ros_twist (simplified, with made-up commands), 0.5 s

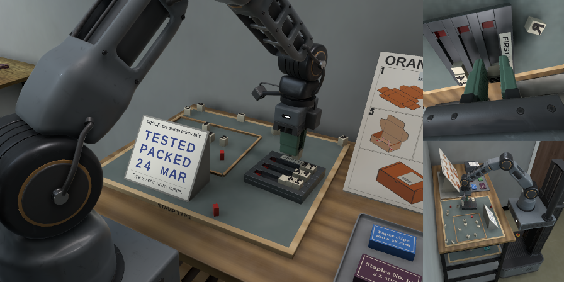R 547 -140 81, 0 0 -100, 100 -8 0, 19. Base. Camera -141 -353 469, 75 45 -47, 52 -86 0

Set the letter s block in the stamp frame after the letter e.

twist: {linear: {x: 0.002, y: -0.003, z: -0.012}, angular: {x: 0.01, y: 0.01, z: -0.01}}
gripper: {position: 0.013}
cmd_vel: {linear: {x: 0.000, y: 0.000}, angular: {z: 0.000}}
